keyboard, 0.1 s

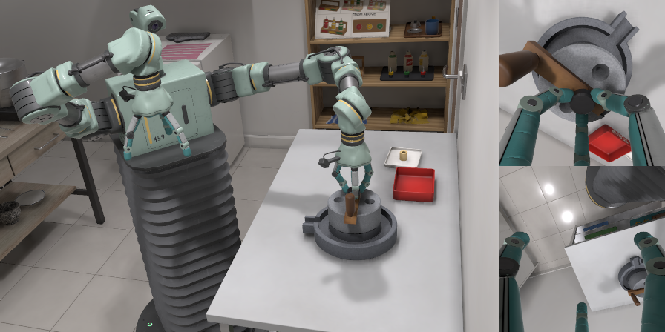R -276 559 1168, 0 100 0, 91 0 42, 142, tips 0 -82 147, 71 41 147, -71 41 147. L 192 800 1264, 0 100 0, -82 0 57, 26, tips 0 22 146, 18 -11 146, -18 -10 146. Base. Camera 953, -6 48 88, 99 11 0

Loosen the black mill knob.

L> q11 x14 thumb 0 3 2 index 4 -2 4 middle -4 -2 4
